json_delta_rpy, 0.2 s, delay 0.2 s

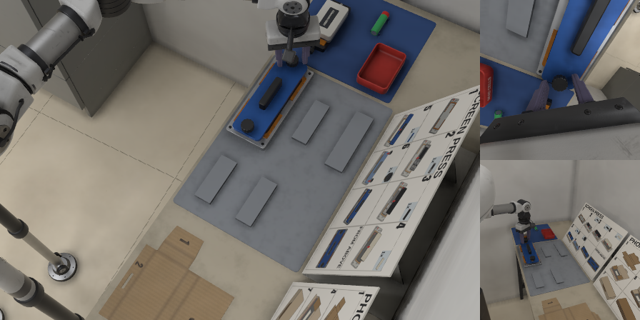R 875 -96 51, 0 0 -100, -86 51 0, 46. Base. Camera 346 -746 1278, 21 38 -90, 81 -59 -6

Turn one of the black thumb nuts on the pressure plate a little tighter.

{"arm": {"grip": 0.18}}
